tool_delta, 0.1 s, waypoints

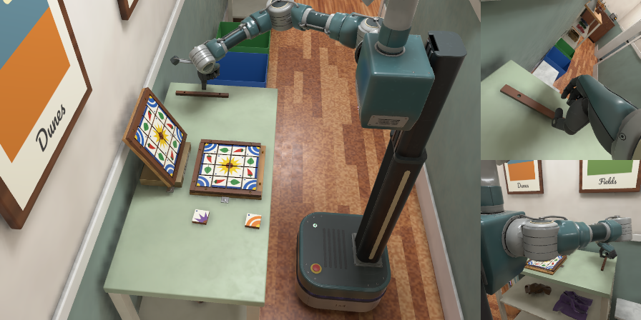R -140 1064 1353, 0 100 0, 8 0 100, 12, tips 17 28 106, 17 66 108, 7 44 74, -10 41 66, -21 40 59. Base. Camera 1105, 0 74 67, 100 0 0

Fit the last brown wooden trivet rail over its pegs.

R511483512500501500501t500499500i500501500m500500500r500500499l500500498 B500500500
